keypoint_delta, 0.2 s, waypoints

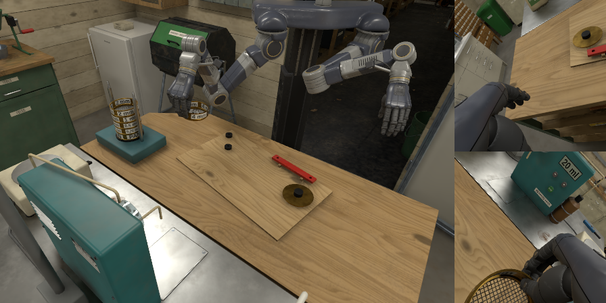R -136 521 899, 0 100 0, -37 0 -93, 0, tips 15 40 124, 21 53 125, 6 49 125, -10 43 56, -22 42 51. L 560 524 869, 0 100 0, 27 0 96, 96, tips 15 12 123, 21 -106 124, 4 -106 125, -13 -107 122, -28 -104 102. Base. Camera 1593, 1 61 79, 100 -2 0

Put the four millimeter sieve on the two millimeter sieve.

R419468547501500501501500501t501533482i498483492m499484490r500500500l500500500 L500500500 B500500501
